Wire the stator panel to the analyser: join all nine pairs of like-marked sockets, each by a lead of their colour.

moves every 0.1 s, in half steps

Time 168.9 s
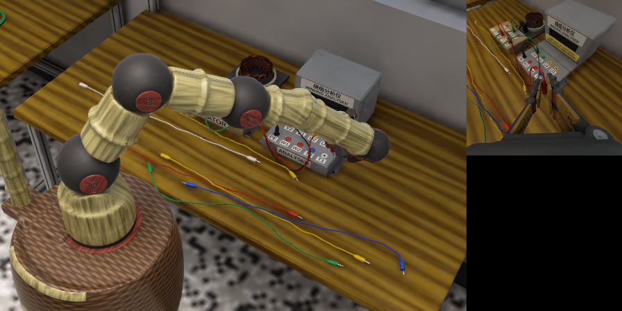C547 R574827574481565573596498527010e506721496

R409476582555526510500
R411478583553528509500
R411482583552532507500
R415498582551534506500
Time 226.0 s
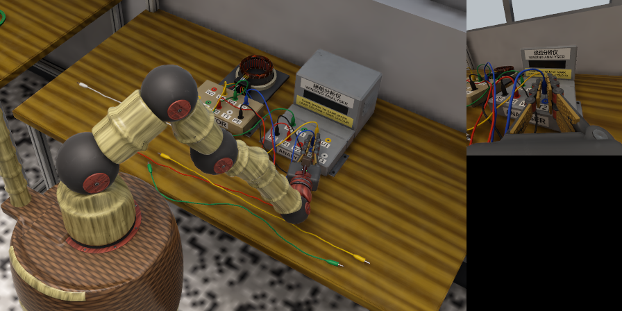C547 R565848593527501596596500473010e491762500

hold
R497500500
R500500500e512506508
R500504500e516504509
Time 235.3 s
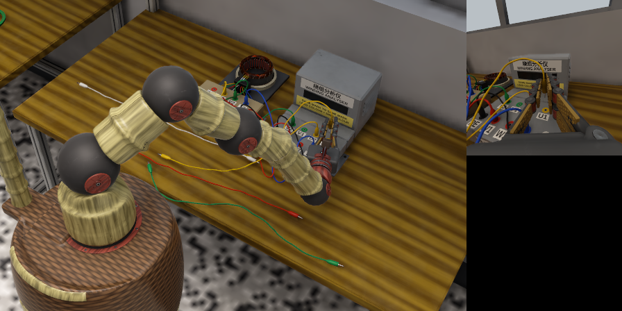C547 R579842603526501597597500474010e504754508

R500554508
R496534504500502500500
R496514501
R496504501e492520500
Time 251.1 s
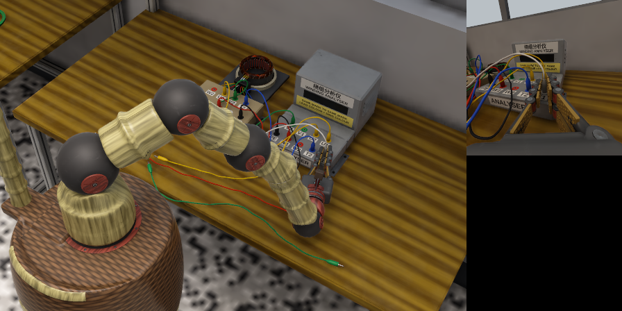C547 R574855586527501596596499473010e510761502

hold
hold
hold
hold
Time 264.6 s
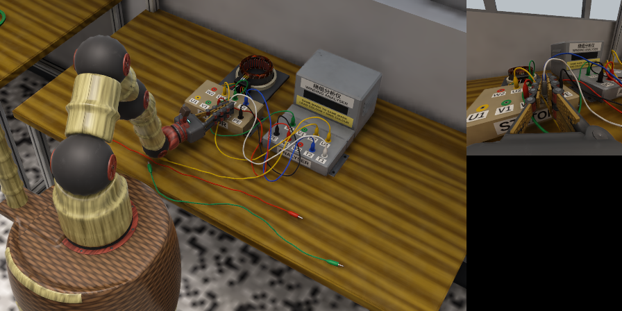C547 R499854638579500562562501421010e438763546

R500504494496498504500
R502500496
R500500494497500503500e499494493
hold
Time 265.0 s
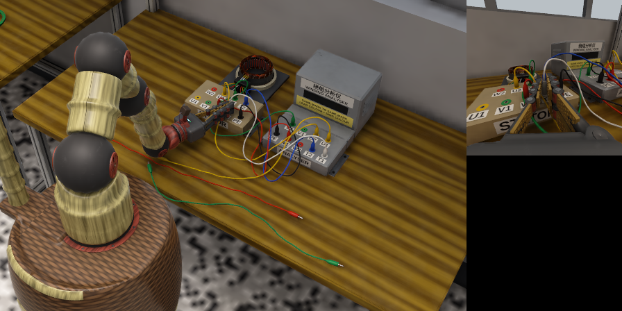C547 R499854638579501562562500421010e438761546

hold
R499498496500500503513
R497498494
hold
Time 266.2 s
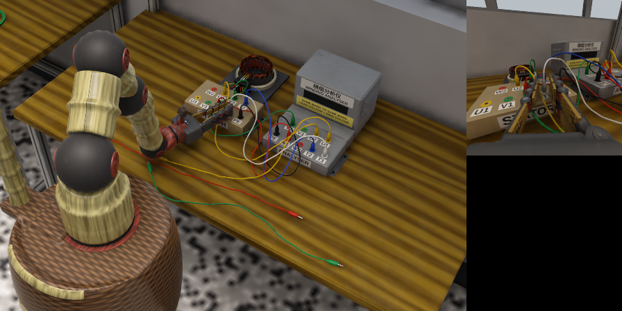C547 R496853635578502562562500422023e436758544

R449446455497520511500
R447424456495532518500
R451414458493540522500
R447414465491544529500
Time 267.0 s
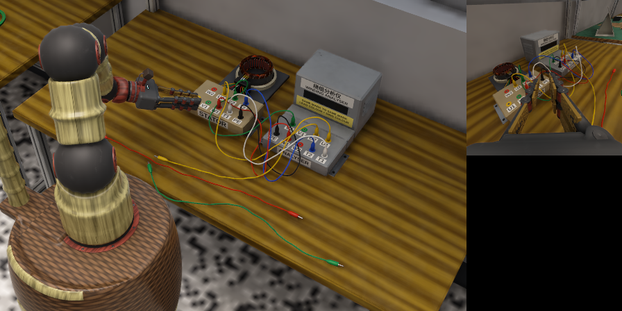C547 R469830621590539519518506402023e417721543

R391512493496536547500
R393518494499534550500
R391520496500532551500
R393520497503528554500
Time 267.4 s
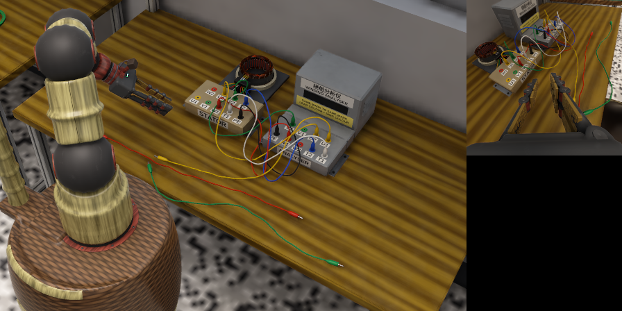C547 R447834620575566499493506400028e411714546

R391520496506526554500
R393518497508524554500
R391520498508524554500
R391522498511524554500
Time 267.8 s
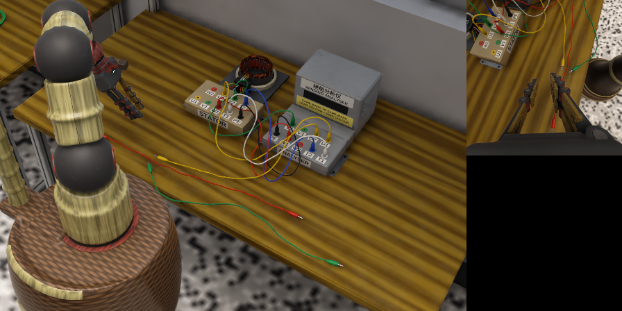C547 R425839619546589492474505403028e411709546

R392528500514522555500
R402542499513520550500
R419558500513518545500
R446568500511514536500
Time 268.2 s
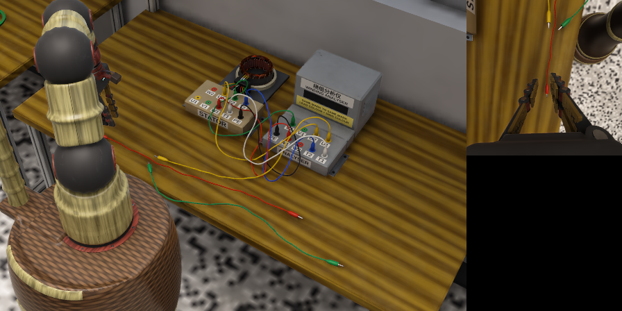C547 R405848619513599496460502408028e412708546

R473568500510510529500
R492554500
R499536499504504507500
R499514499
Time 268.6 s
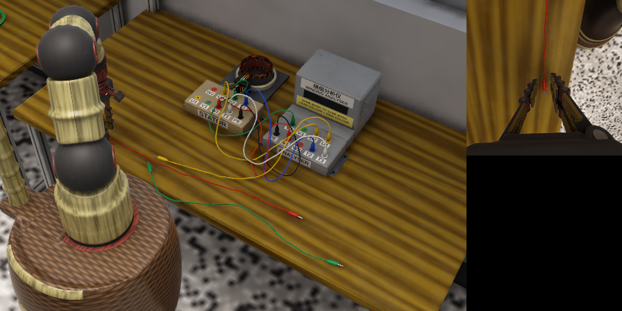C547 R402859619501600499456500410028e414714548

R499502499501500501500
hold
hold
R493500501500500500492
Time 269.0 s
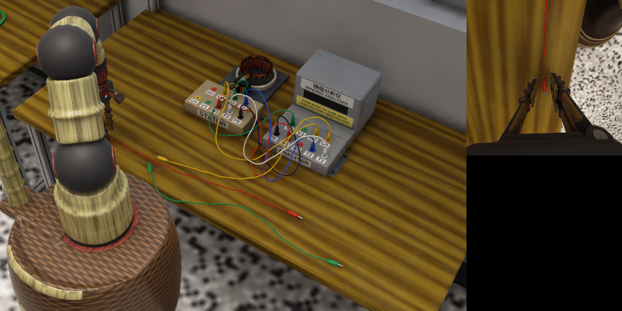C547 R401861619500600500455500411028e414715548

R486506505
R487516506
R494524503
R502530496501500501500
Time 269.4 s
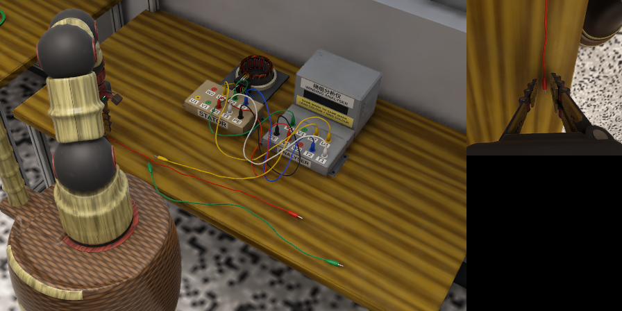C547 R399864621501600499455500411027e413718550

R502526496501500501473
R503514497
hold
R500502497
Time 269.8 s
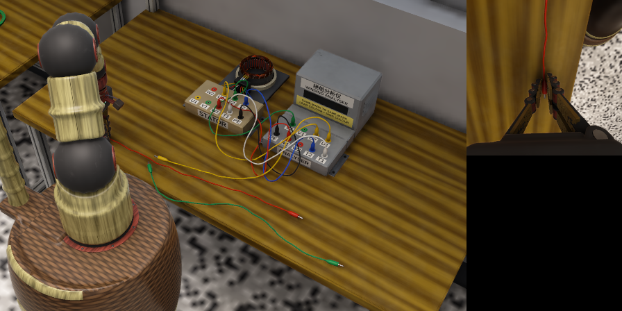C547 R399868621500600500455500411011e413721551

hold
hold
R500482497
R500460497501500499500
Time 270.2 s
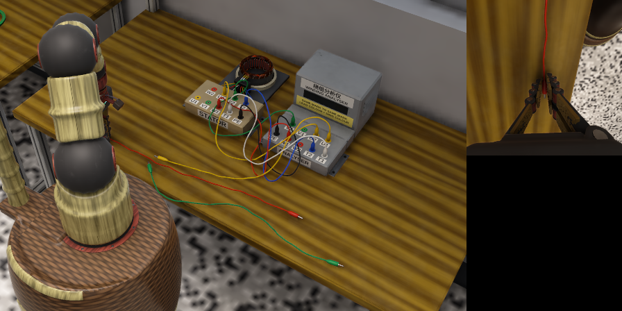C547 R399868620500600500455500411010e413721551

R503428500502494490500
R507406499503488479500
R518394505503482468500
R532394512504478459500
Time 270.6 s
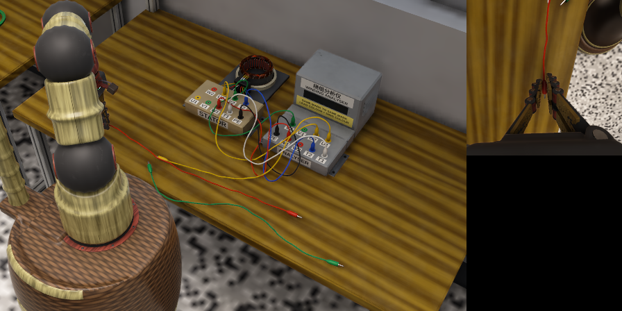C547 R401851621512599503462507408010e410709546

R553404523502476455500
R568416533503476452500
R584432540504476451500
R591446544506474449500
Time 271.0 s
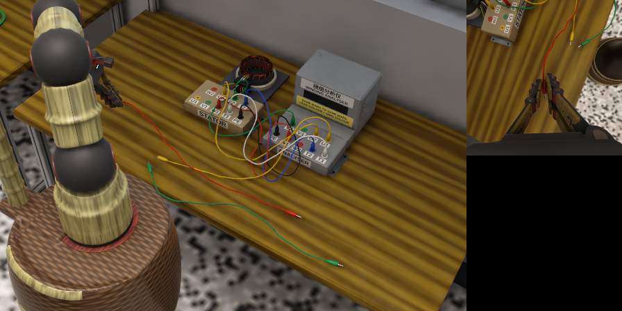C547 R414835628541591509482518403010e407703544

R598462546506474449500
R599470548507472451500
R602478548507472451500
R601478549507472451500
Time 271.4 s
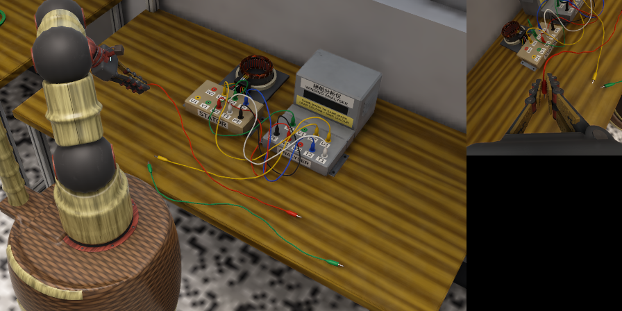C547 R431829637563575520504523403010e408708546

R601480549507474451500
R599480548507474451500
R599480548507472451500
R599482548507472451500
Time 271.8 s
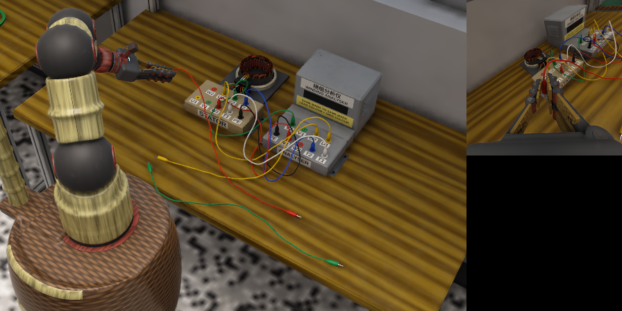C547 R451826647579550535529521406010e413718549

R599482548507472451500
R599488548507472451500
R594506547505474455500
R584532543505476458500
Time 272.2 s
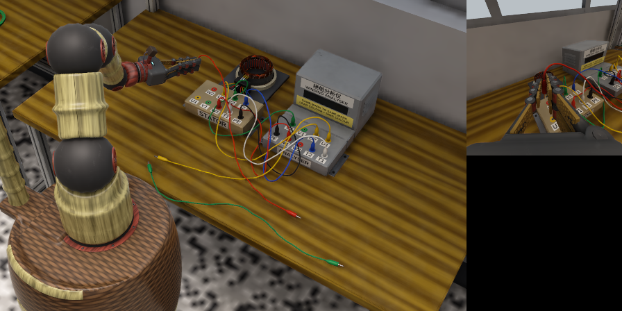C547 R474824659583519553552509415010e422732553

R565558533505480466500
R547580522504484475500
R529582514502490485500
R517578507
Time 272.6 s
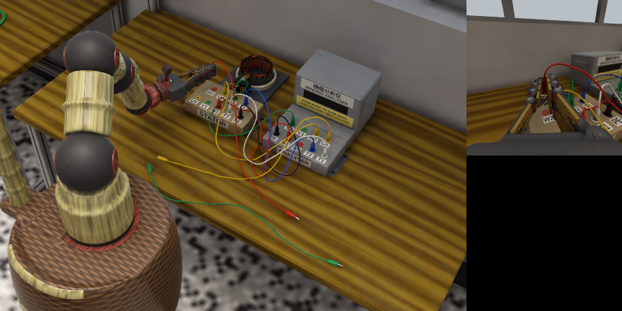C547 R484837665579503561561501421010e429755557

R507556502
R504538499
R503516497
hold
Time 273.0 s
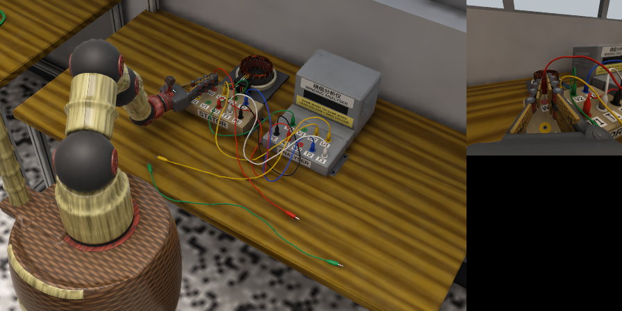C547 R486848666578501562562500422010e430764558

hold
R500502497
R500506497
R500508497
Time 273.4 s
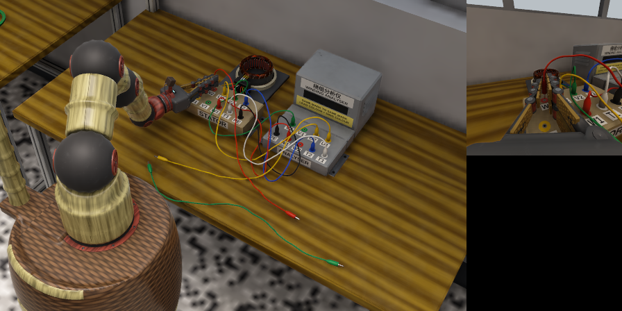C547 R486849666578502562562500422010e430765558

R500504497
R502504496
R502506496
R502504496
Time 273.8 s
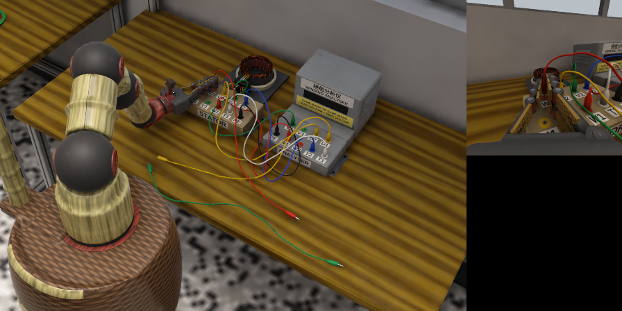C547 R486851666578501562562500422010e430767558

hold
hold
hold
R500512494499500501500
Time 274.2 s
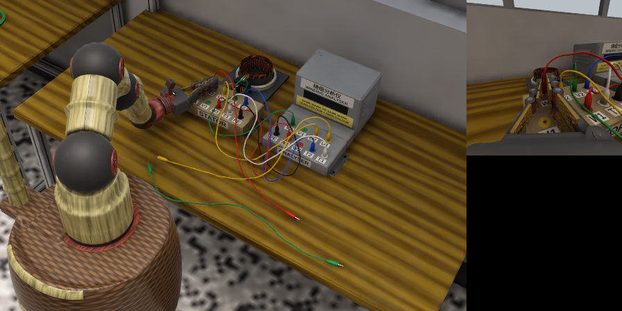C547 R485851666578501562562500422010e430768558

R500526494
R499536490496500504500
R499542487494500508500
R497552484491498511500e500514506
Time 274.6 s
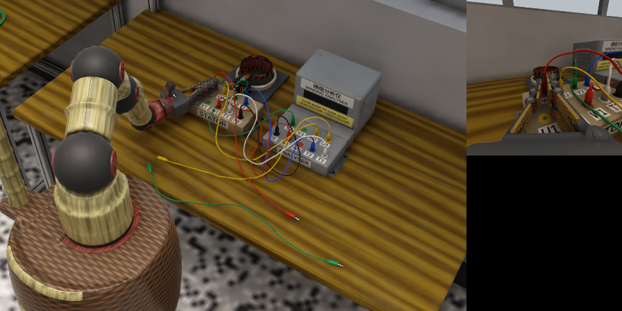C547 R485853666579501562562501421010e430771559

R497564481
R497558481490498509500e500504508
R498554483e500500506
R501526489493500507500e500490506
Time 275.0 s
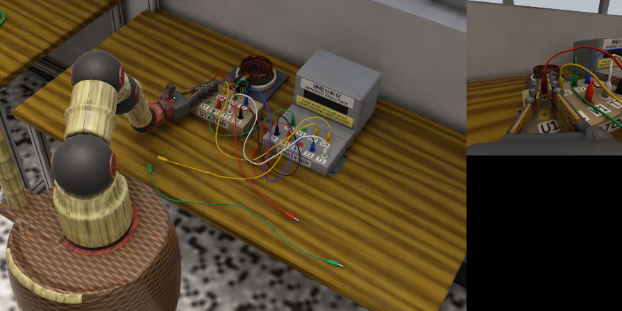C547 R485855666578501562562501422010e430772561

R502500496497500500512
R502494496
R502492496
hold
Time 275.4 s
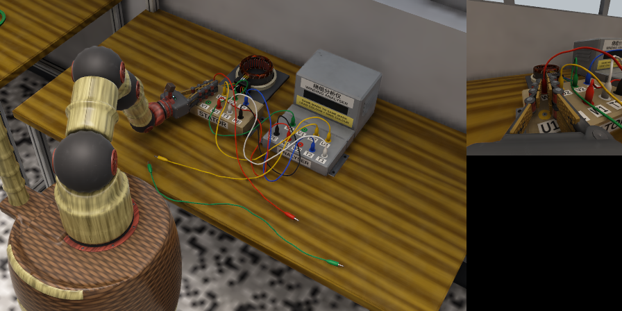C547 R485855666578501562562499422013e430769561

R500490494
hold
hold
hold
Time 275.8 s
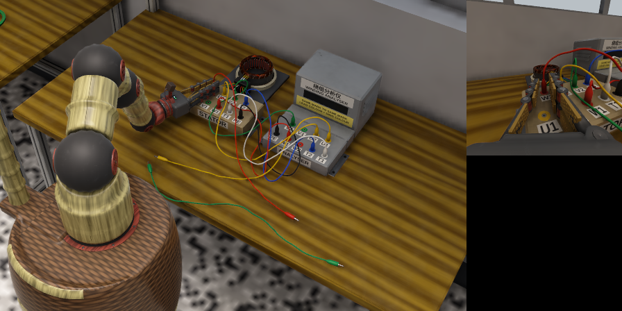C547 R485855666578502562562500422023e430768561

hold
R487492485
R470484473501500501500
R453464459501506510500
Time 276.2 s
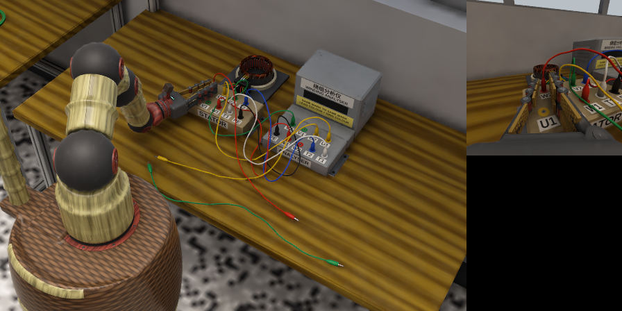C547 R484854664578502562562500422023e428765560

R446446455499512520500
R447426456497518530500
R454418455497522538500
R459416451495526545500
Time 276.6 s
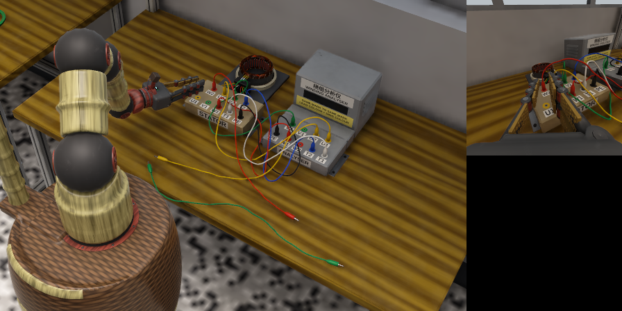C547 R472842655582518554553510416023e420742558

R459426437494530551505
R462450419494532554500
R463476402493532555500
R467504392493532555500
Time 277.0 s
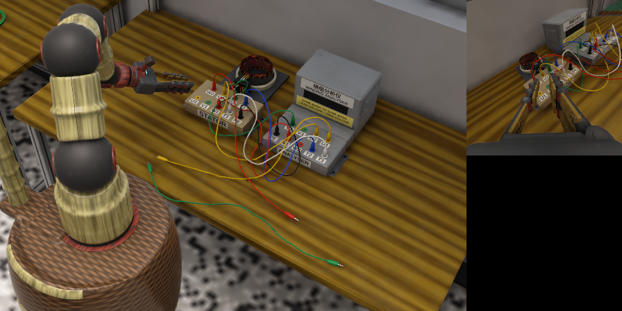C547 R464832640578550537530522407023e418713551

R470518392493534555500
R475528391493534555500
R476528393491532556500
R473530392493532558500
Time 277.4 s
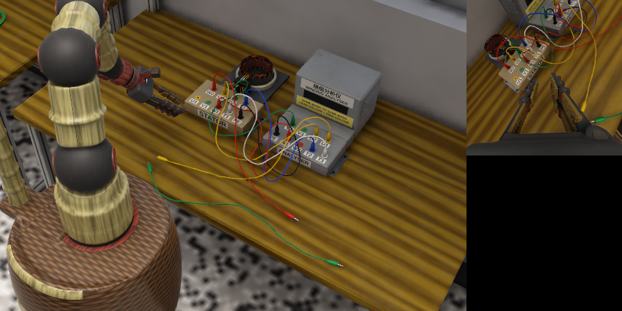C547 R458837618560578519501523403028e422698544

R472532394493532558500
R474548402493532555500
R478562415493532555500
R483572442493528552500
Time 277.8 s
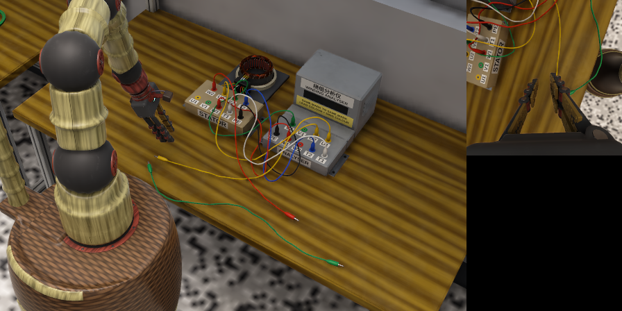C547 R453845601533594507476516404028e431690543

R490570468495524545500
R496558487497520535500
R497542494498516528500
R500520497500510518500
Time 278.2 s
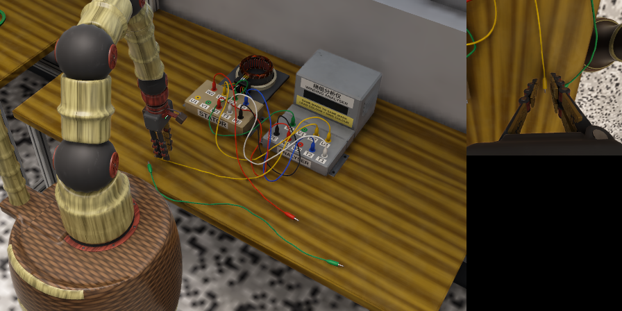C547 R451860595504600500457502410028e442694552

hold
hold
R499496499
hold
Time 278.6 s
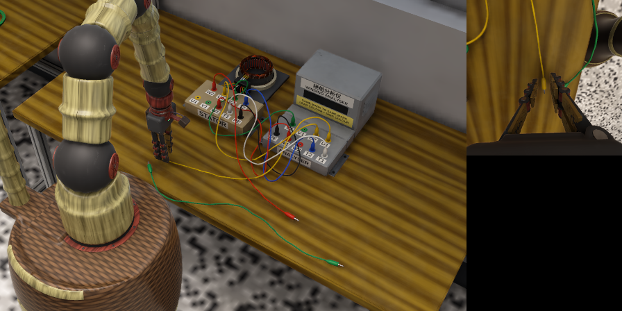C547 R451861595500600500456500410028e444695553

hold
hold
R501498499
hold
hold
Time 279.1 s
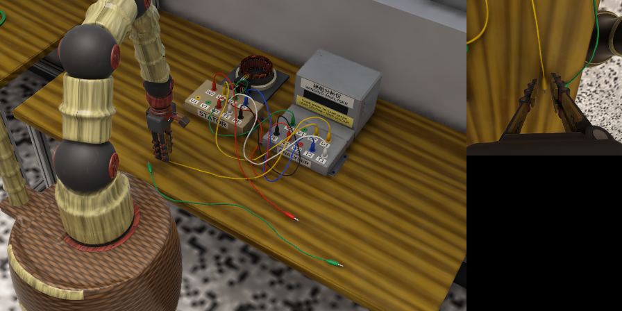C547 R451861595500600500455500410028e444696553

R501514499500498500493
R500530500500496500500
R500536497
R500528500
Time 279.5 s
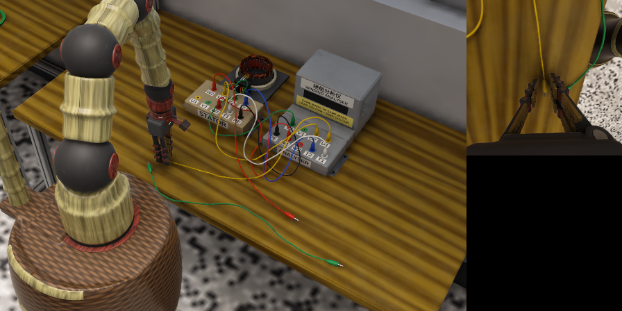C547 R451866595500600500457500410022e444700556

R500516497500500500478
hold
hold
R500502494
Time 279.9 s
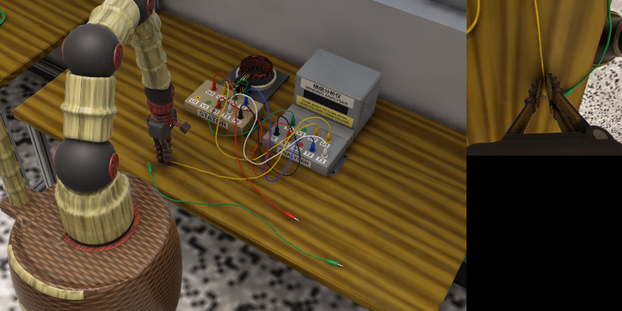C547 R451868596500600500457500410011e444702556

hold
hold
R500482494
R500460494499498499500
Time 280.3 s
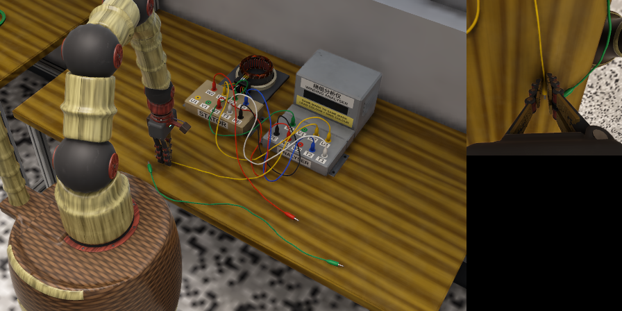C547 R451868595500600500457500410010e444701556

R500432500498492491500
R503416500494484484500
R504408507490478474500
R508410517486472467500
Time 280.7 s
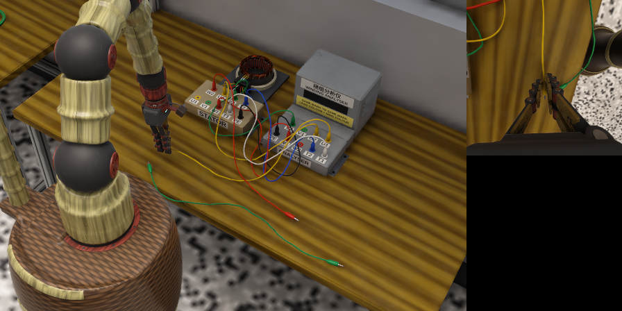C547 R452853596510599497466501406010e439690551

R513416529485470460500
R518422543487468455500
R523430555490468453500
R523438565494468452500
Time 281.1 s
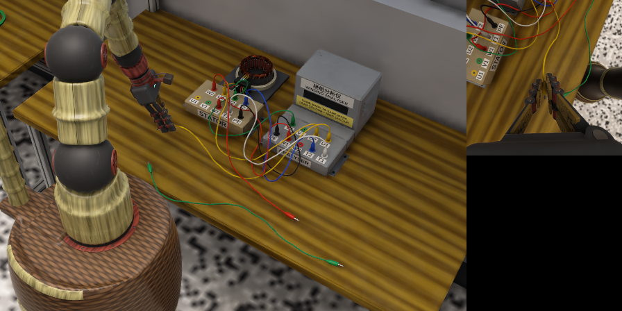C547 R455837604539592494487499401010e428686550

R525448572498470450500
R524458578501470450500
R525466582503468449500
R527472584506468449500
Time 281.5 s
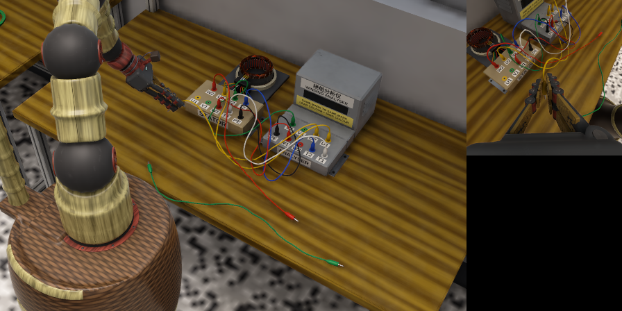C547 R460829620568574504508498400010e419693554

R525476585510468451500
R524478583514468453500
R524484583515466454500
R525494582518464454500
